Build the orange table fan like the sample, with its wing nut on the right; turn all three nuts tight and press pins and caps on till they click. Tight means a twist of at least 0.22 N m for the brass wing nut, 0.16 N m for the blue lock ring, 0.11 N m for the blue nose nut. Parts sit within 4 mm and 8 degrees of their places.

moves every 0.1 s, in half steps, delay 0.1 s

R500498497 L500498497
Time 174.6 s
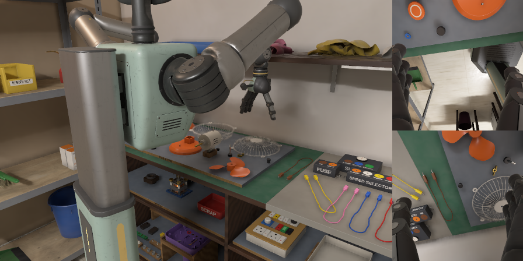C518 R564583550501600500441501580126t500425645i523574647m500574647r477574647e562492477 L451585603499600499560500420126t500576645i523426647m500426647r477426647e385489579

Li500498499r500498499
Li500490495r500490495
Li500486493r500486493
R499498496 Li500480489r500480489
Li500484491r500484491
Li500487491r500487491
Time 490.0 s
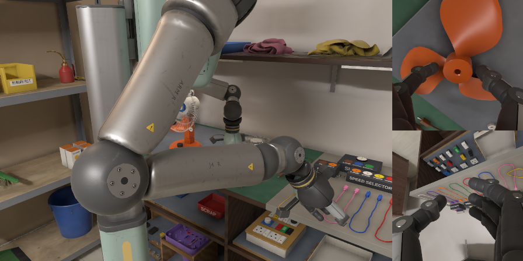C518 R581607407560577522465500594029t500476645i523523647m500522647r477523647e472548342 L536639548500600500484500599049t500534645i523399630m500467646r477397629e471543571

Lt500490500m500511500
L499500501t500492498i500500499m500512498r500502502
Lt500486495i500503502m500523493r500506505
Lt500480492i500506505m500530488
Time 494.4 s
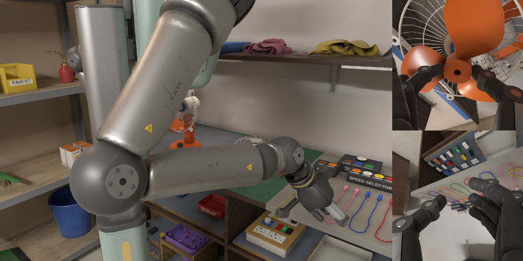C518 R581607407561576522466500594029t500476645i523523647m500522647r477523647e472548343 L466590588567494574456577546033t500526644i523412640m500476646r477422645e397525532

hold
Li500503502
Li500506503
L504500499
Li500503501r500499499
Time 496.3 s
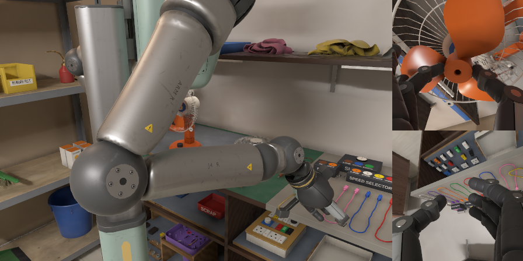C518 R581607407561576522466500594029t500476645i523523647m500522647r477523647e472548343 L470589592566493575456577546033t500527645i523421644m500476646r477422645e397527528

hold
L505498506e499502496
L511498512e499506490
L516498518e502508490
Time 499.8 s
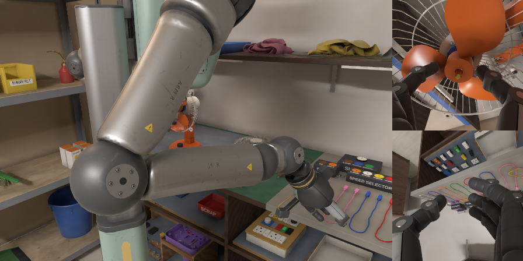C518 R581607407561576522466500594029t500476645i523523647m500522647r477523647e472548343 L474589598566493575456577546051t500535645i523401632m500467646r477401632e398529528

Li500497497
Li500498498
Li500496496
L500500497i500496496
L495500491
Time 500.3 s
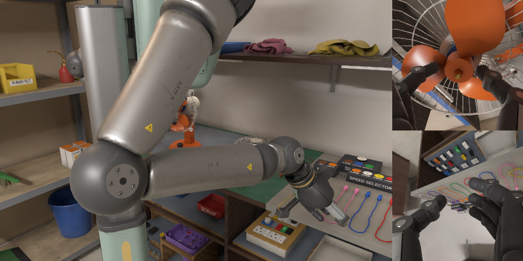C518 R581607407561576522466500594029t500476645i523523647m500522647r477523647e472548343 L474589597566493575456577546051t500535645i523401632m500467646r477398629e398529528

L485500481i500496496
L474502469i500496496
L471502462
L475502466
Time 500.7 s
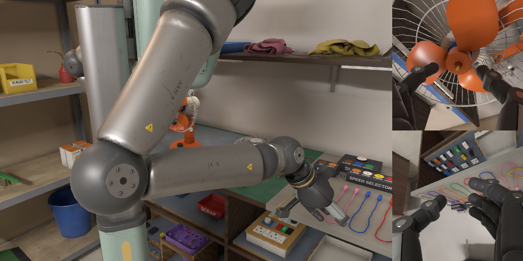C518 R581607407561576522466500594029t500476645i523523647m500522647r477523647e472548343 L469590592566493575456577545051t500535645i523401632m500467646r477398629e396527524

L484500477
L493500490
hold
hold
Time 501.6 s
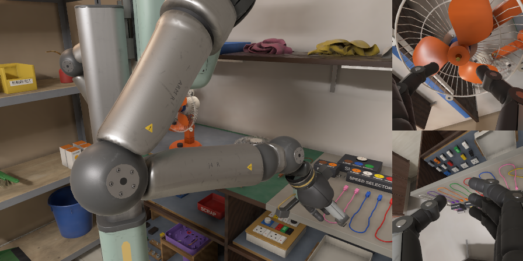C518 R581608409560577523465500594029t500476645i523523647m500522647r477523647e473548345 L464590589564493576455577545051t500535645i523401633m500467646r477398629e391527521

R493496507499500499500 Li500496496 B482536555
B480539560
B481538557
Li500496496 B484531548
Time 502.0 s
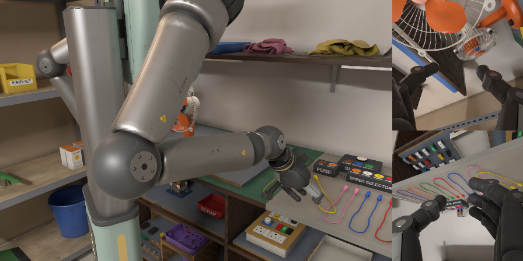C518 R573607435557576531452500588029t500476645i523523647m500522647r477523647e476548355 L432590597553493585449577538051t500535645i523401633m500467646r477398629e372527519

B490520531
B496507513
Li500496496
hold
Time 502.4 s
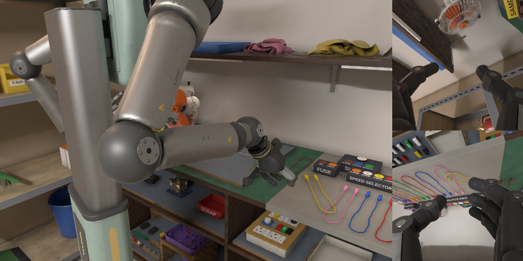C518 R564607451554576536443501582029t500476645i523523647m500522647r477523647e477548362 L408590599545493589446578533051t500535645i523402633m500467646r477398629e357527515

hold
hold
Li500496496
hold
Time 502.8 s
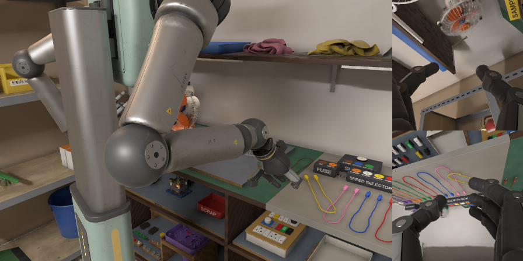C518 R566607451553576536444500583029t500476645i523523647m500522647r477523647e477548362 L410590598545493589446577533051t500535645i523402633m500467646r477398629e357527515

R503500500
Li500494494
hold
hold
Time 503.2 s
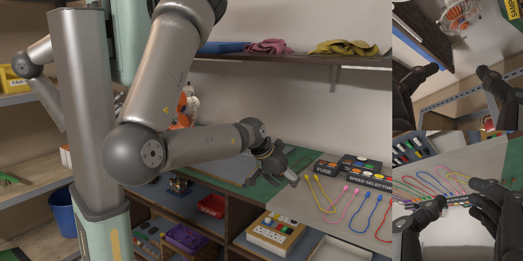C518 R565607451553576536444500583029t500476645i523523647m500522647r477523647e477548362 L409590599545493589446577533051t500535645i523402633m500467646r477398629e357527515

Li500496496e504504463
Le510508431
Le515510421
Le519512426
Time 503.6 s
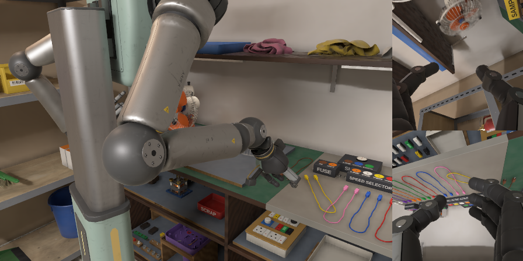C518 R566607451553576536443500583029t500476645i523523647m500522647r477523647e477548362 L410590599544493589446577533051t500535645i523401633m500467646r477398629e359528504

Le524514429
Li500496496e530516432
Le534518436
Le538520441
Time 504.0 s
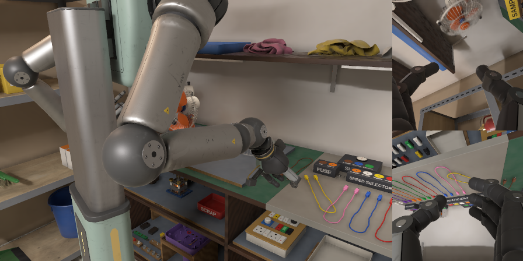C518 R566607451553576536444500583029t500476645i523523647m500522647r477523647e477548362 L410590599544493589446577533051t500535645i523402633m500467646r477398629e363531493

Le541522447
Li500496496e543524450
L501502499e546526455
Le548528461
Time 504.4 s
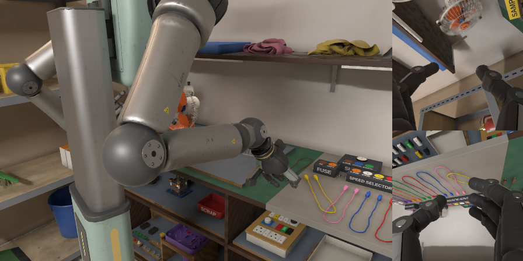C518 R566607451553576536444500583029t500476645i523523647m500522647r477523647e477548362 L410590599544493589446577533051t500535645i523402633m500467646r477398629e375537478

Le551528467
Li500496496e552530471
Li500495496e553532478
L507504510492502494500t500496500m500503500e540528490
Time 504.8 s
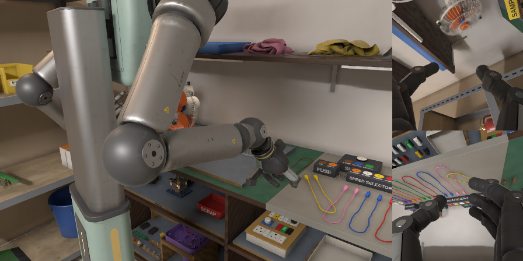C518 R566607451553576536444500583029t500476645i523523647m500522647r477523647e477548362 L409590599544493589446577533051t500535645i523402633m500467646r477398629e386544472

L516510526481502488500t500495500m500504500
L526518546468500477500
L532526565458498468500t500496500m500504500
L539530575449496462500i500499499m500504500
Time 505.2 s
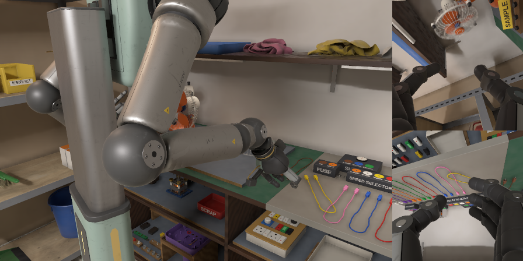C518 R566607451553576536444500583029t500476645i523523647m500522647r477523647e477548362 L413593605544502590456588519044t500531645i523399630m500470646r477398629e388549476

L542530578445494461500t500490498i500501501m500515497r500504503
L539530575445490464500t500499500i500499499m500502500r500499500
L534532572446486465500t500493499i500500499m500508499r500501501
L528536566448482464500t500503501i500498498m500494502r500497498
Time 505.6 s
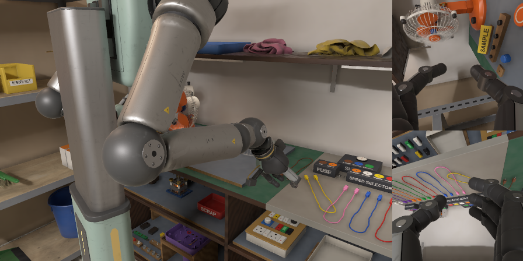C518 R566607451553576536443500583029t500476645i523523647m500522647r477523647e477548362 L421599620544523587479597485029t500526644i523399631m500479645r477400631e388555486

L523538563448478464500i500497497
L519538559448476467500i500497498r500499499
L516538553449474468500i500496496
L511534544450470469500i500497497
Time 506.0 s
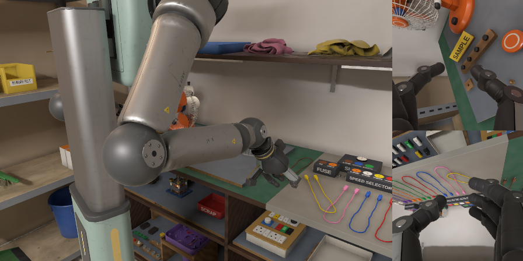C518 R566607451553576536443500583029t500476645i523523647m500522647r477523647e477548362 L426608634540545580509585448036t500528645i523400631m500474647r477397629e390561502

L504528540449468471500i500499499
L497520532450464472500
L493516525453462475500
L492514521454460477500
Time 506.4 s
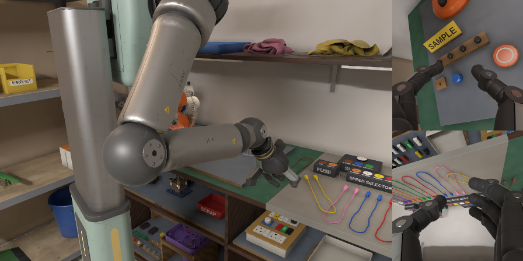C518 R566607451553576536443500583029t500476645i523523647m500522647r477523647e477548362 L427615643533567567544552427038t500528645i523397629m500473647r477397629e395565521

L491512522453456478500
L489512521456454481500
L489510521458452484500
L491512519458450487500
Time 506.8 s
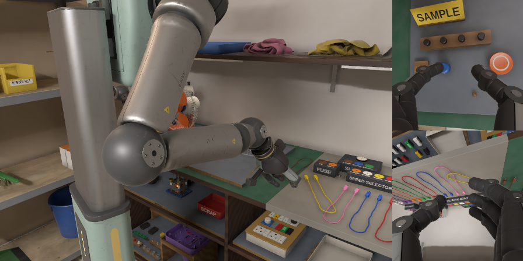C518 R566607451553576536444500583029t500476645i523523647m500522647r477523647e477548362 L424619647526580553570522432038t500528645i523398629m500473647r477397629e399566533

L491510519459450488500
L491512519461448493500
L491512519462446494500
L489512521463446498500
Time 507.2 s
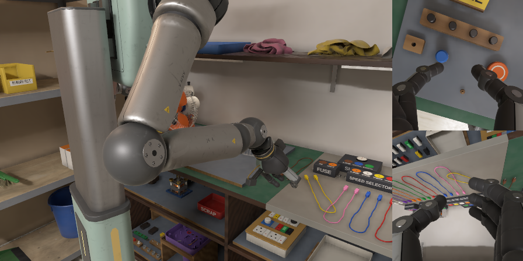C518 R566607451553576536443500583029t500476645i523523647m500522647r477523647e477548362 L421622652515593533594496466038t500528645i523398629m500473647r477397629e411563554

L489510521466446501500
L491510519467444503500
L491512519469442507500
L491510517473450509500
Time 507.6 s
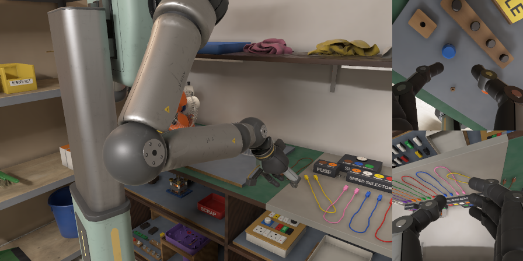C518 R566607451553576536443500583029t500476645i523523647m500522647r477523647e477548362 L419625656507599515600492503038t500528645i523398629m500473647r477397629e417559565

L491506511481462509500
L494502505490478507500
hold
hold
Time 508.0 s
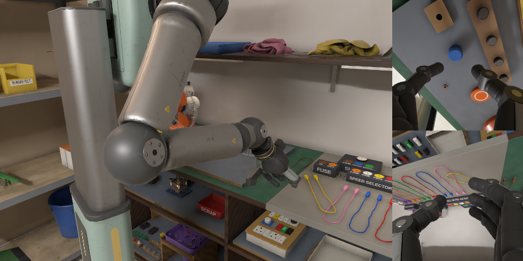C518 R566607451553576536444500583029t500476645i523523647m500522647r477523647e477548362 L417627659499600500594501533038t500528645i523398629m500473647r477397629e419552574

hold
hold
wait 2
L499496496
hold
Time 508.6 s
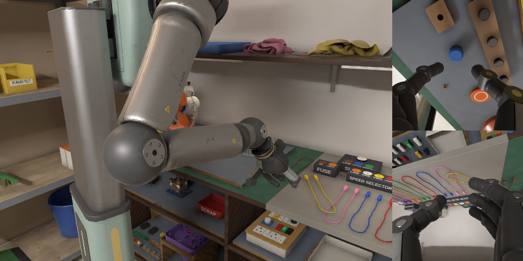C518 R566607451553576536444500583029t500476645i523523647m500522647r477523647e477548362 L417627659499600500594501533038t500528645i523398629m500473647r477397629e419552574

hold
L497500497
L497510497
L497522497501498499500
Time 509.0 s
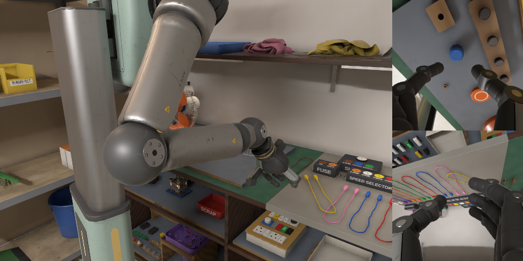C518 R566607451553576536444500583029t500476645i523523647m500522647r477523647e477548362 L417628658499600501594501533038t500528645i523398629m500473647r477397629e419552574

L497536497
L497544497
L497540497
L499526499
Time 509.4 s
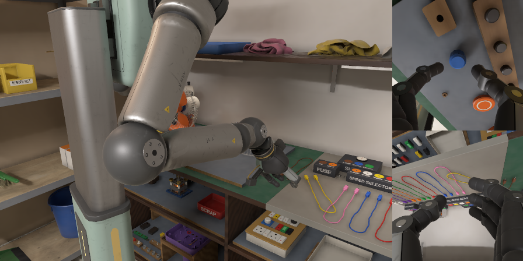C518 R566607451553576536444500583029t500476645i523523647m500522647r477523647e477548362 L416636658500600501594500534038t500528645i523398629m500473647r477397629e418550575

L499516499
L500508497
L500502497
hold
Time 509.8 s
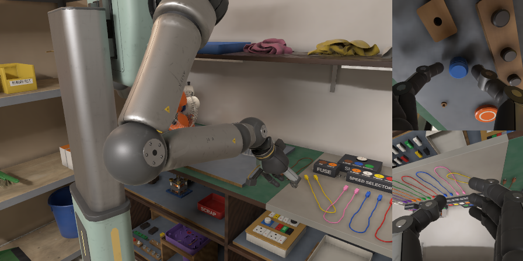C518 R566607451553576536444500583029t500476645i523523647m500522647r477523647e477548362 L416640658500600501594500534038t500528645i523398629m500473647r477397629e418550576

hold
Lt500498500m500502500
Lt500495500m500506500
Lt500491500m500509500
Lt500489500m500511500
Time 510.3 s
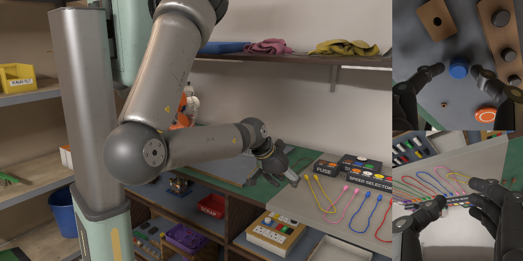C518 R566607451553576536443500583029t500476645i523523647m500522647r477523647e477548362 L416640658500600501594500534033t500526645i523398629m500476647r477397629e418550576

Lt500497499m500504499
Lt500490497i500503503m500516494r500504503
Lt500482492i500506505m500529486r500506505
Lt500476489m500536480r500506505
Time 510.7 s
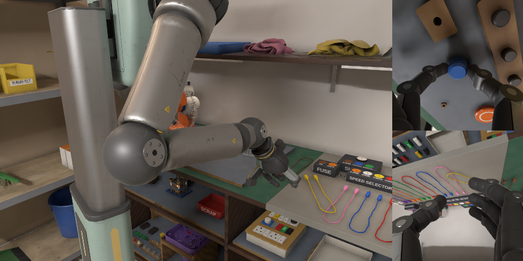C518 R566607451553576536444500583029t500476645i523523647m500522647r477523647e477548362 L416640658500600501594500534021t500521645i523400631m500482646r477400631e418550576

Li500506505m500534481r500506505
Lt500475489i500506505m500535481r500506505
Lt500476489i500507505r500507505
Lr500507504
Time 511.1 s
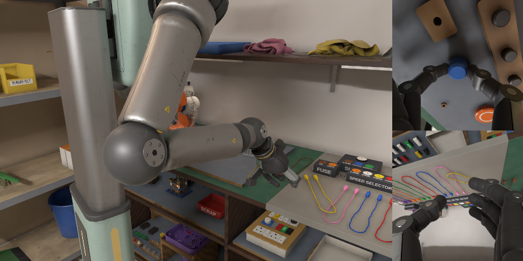C518 R566607451553576536444500583029t500476645i523523647m500522647r477523647e477548362 L416640658500600501594500534019t500520644i523407637m500483646r477407637e418550576

Li500504503r500507504
L500494497i500505503r500507504
L500482497r500507504
L500466497i500502501r500507504e494504497
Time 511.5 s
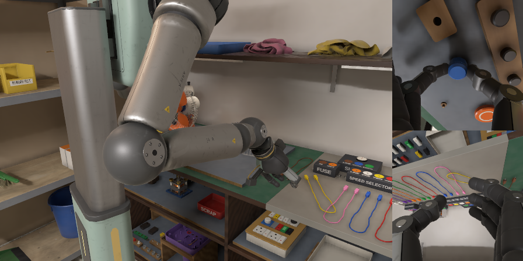C518 R566607451553576536444500583029t500476645i523523647m500522647r477523647e477548362 L416639658500600501594500534019t500520644i523413641m500483646r477415642e418550576

L499454499i500502501r500507503
L497452497i500503501
L500470497
L500488497i500503502
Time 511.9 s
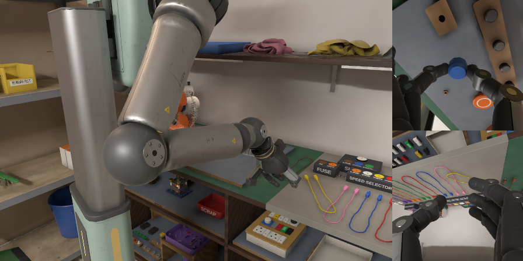C518 R566607451553576536444500583029t500476645i523523647m500522647r477523647e477548362 L416631658500600501594500534019t500520644i523416642m500483646r477422645e417551574

Li500504502
hold
Li500501500 B499500500
Li500501500 B491498500
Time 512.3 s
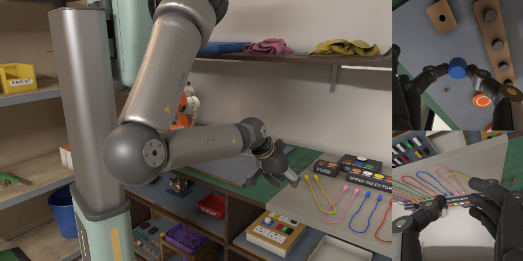C518 R566607451553576536444500583029t500476645i523523647m500522647r477523647e477548362 L416631658500600501594500534019t500520644i523420645m500483646r477422645e418552574

Li500502500 B476494501
B461490501
B453488501
B454489501
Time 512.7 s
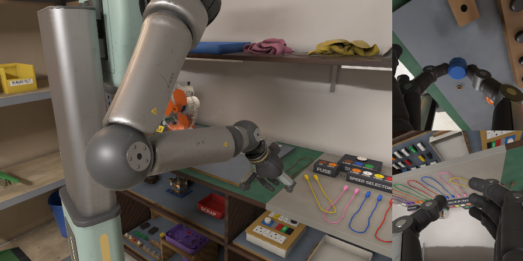C518 R558608443553577536443500582029t500476645i523523647m500522647r477523647e471548355 L408631650499600501594500534019t500520644i523422645m500483646r477422645e411552567

L500496497 B464491501
B480495500
hold
hold
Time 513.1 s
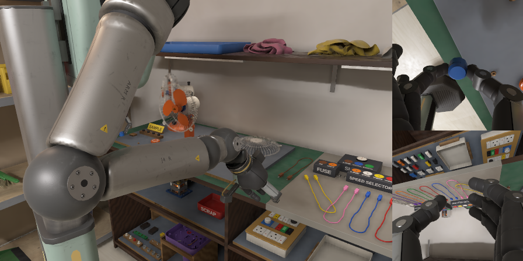C518 R548607431554576537443500582029t500476645i523523647m500522647r477523647e461549343 L398630638500600502594499534019t500520644i523422645m500483646r477422645e400551555

hold
hold
hold
hold
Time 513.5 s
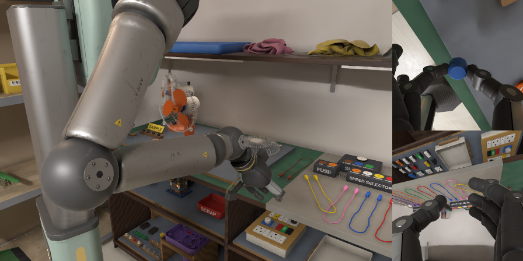C518 R549607433553577536443500582029t500476645i523523647m500522647r477523647e461548343 L399631640500600501594500534019t500520644i523422645m500483646r477422645e401552556

hold
hold
hold
hold
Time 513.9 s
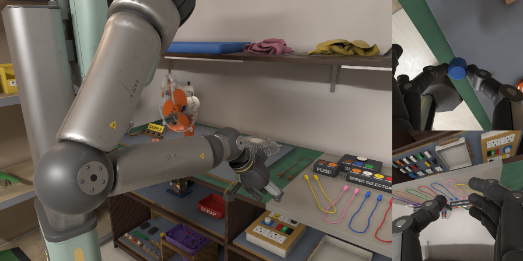C518 R549607433553576537443500582029t500476645i523523647m500522647r477523647e461548343 L399631639500600501594500534019t500520644i523422645m500483646r477422645e401551555

Le496494504
Le487484512
Le479476519
Le479472522
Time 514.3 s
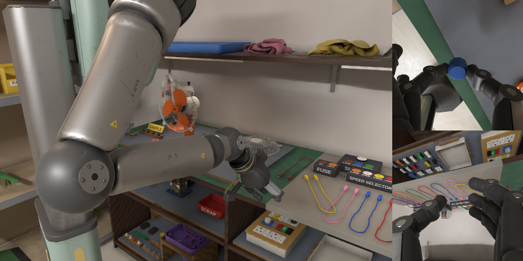C518 R549607433553576537443500582029t500476645i523523647m500522647r477523647e461548343 L399630640500600501594500534019t500520644i523422645m500483646r477422645e399550557

Le482470522
Le483468523
Le485470522
L509494492504504496500
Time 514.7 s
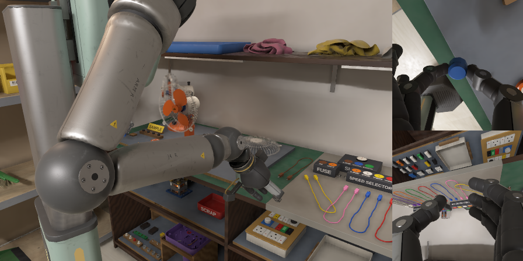C518 R549607433553576536443500582029t500476645i523523647m500522647r477523647e461548343 L399631640499600501594500534019t500520644i523422645m500483646r477422645e395542562

L523488481513510491500
L540484469522516485500e481564426
L550478460526522481500e484574406
L554476456532524482500
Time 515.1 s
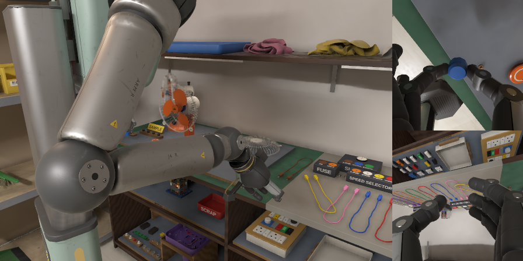C518 R549607433553576536443500582029t500476645i523523647m500522647r477523647e461548343 L406628636508599512596489525019t500520644i523422645m500483646r477422645e391550554

L559474455536524480500
L564472452539526481500
L567470452540526482500
L570466449542524483500
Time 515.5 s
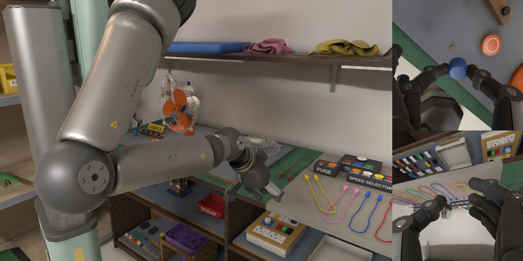C518 R549607433553576536443500582029t500476645i523523647m500522647r477523647e461548343 L421622625527589537596472498019t500520644i523422645m500483646r477422645e387565525

L572458445543522485500
L575452442544522486500
L576448441544520486500
L576446441546520488500
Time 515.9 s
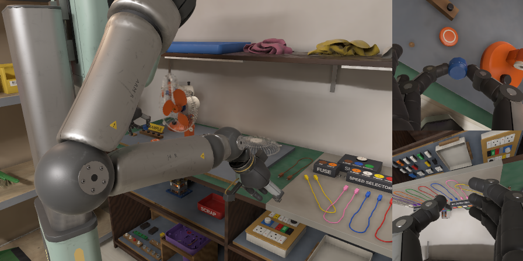C518 R549607433553576537443500582029t500476645i523523647m500522647r477523647e461548343 L437612613543570556590467472019t500520644i523422645m500483646r477422645e388570499

L572448445546518491500
L565454449547516492500
L559458455549514491500
L553462457550512492500
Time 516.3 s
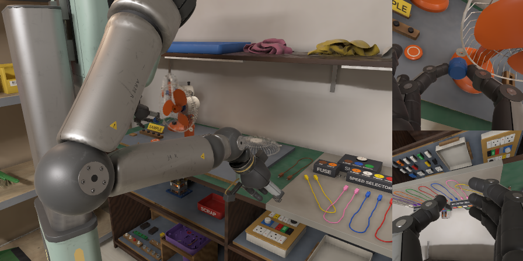C518 R549607433553576537443500582029t500476645i523523647m500522647r477523647e461548343 L450602603554549569584473453019t500520644i523422645m500483646r477422645e393570482

L550464460548510494500e513484437
L546468464547506495500e488482457
L529478476534504496500e485488478
L510492491e493496493
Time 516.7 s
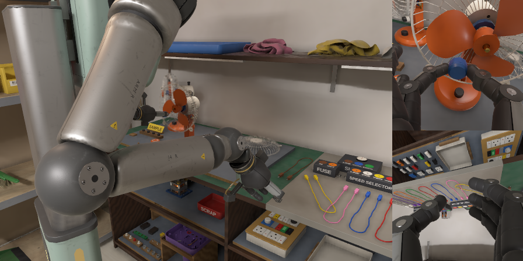C518 R549607432553576537443500582029t500476645i523523647m500522647r477523647e461548343 L461594595560519577580489441019t500520644i523422645m500483646r477422645e395567468

hold
hold
hold
hold
hold
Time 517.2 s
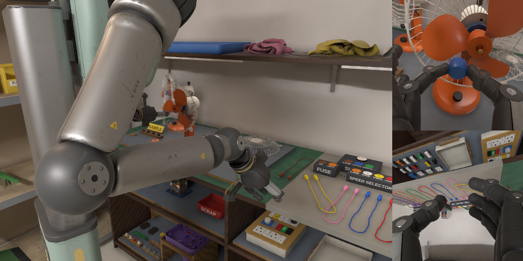C518 R549607433553576537443500582029t500476645i523523647m500522647r477523647e461548343 L461594595561518577580490440019t500520644i523422645m500483646r477422645e395566468

hold
L499502501
hold
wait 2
Le483496505
